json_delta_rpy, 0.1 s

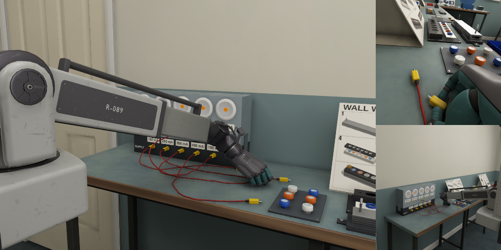R 775 -182 816, 47 -15 -87, -31 -95 0, 0, tips 18 34 103, 19 61 104, 6 37 86, -9 31 78, -18 33 70. Base. Camera -220 -567 1205, 81 56 -18, 57 -82 1

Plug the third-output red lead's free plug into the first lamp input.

{"arm": {"thumb": {"thumb_x": 0.5, "thumb_y": 2.9, "thumb_z": -1.5}, "index": {"index_x": 0.5, "index_y": -2.1, "index_z": -1.6}, "little": {"little_x": 0.5, "little_y": 0.0, "little_z": -1.0}}}
